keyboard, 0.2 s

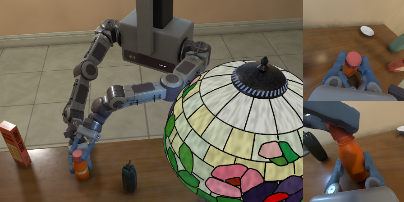R -261 936 689, 25 7 -96, -97 0 -26, 45. L -257 859 690, -41 45 -79, -89 0 46, 33. Base. Camera 983, -1 67 74, 100 1 0

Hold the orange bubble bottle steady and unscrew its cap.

R> x9 L> r2 q3 x8
